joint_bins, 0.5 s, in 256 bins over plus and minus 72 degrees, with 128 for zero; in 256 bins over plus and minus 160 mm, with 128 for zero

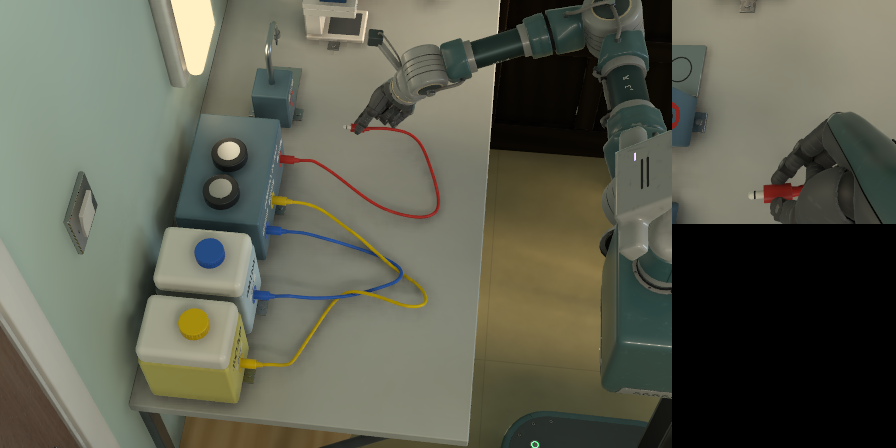R joints 107 85 -121 101 -111 56 -36, 530 -457 70, 63 38 -68, -14 -80 -58, 1, tips 9 35 124, 18 57 126, 7 45 63, -10 42 56, -22 42 51. Torso joints 631. Base. Camera 332 796 1736, 11 -52 -85, -99 -13 -4

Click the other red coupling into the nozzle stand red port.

119 106 126 79 177 113 73 1 129 128 127 129 127 128 128 128 128 128 128 128 128 128 128 128 128 128 128
